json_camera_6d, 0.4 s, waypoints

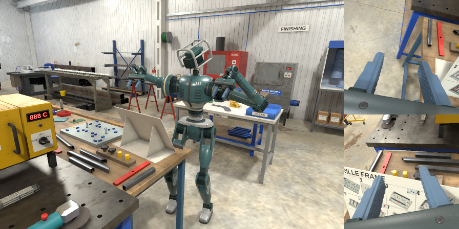R -266 -184 1390, -21 68 -70, -97 -8 21, 49. L 257 -102 1163, -49 76 -43, -80 -20 56, 49. Base. Camera 619, 2 -96 -28
{"right": {"position": [-0.266, -0.184, 1.390], "rotation": [-0.084, -0.730, -0.679, -0.974, -0.082, 0.209], "gripper": 0.049}, "left": {"position": [0.257, -0.102, 1.163], "rotation": [-0.341, -0.621, -0.706, -0.805, -0.196, 0.561], "gripper": 0.049}, "base": [0.000, 0.000, 0.000]}

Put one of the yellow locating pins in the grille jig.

{"right": {"position": [-0.266, -0.184, 1.390], "rotation": [-0.084, -0.730, -0.678, -0.975, -0.081, 0.209], "gripper": 0.049}, "left": {"position": [0.256, -0.102, 1.162], "rotation": [-0.342, -0.619, -0.707, -0.805, -0.195, 0.560], "gripper": 0.049}, "base": [0.029, -0.065, 0.210]}
